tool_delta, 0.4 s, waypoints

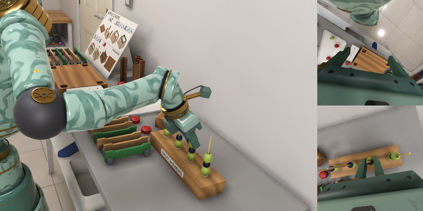R 130 442 707, 45 86 22, 46 -1 -89, 20. L -457 266 1142, 0 100 0, -74 0 67, 110. Base. Camera 548, 4 43 90, 100 -8 0

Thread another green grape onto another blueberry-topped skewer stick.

R500501499500499500513 L500501500 B500500500
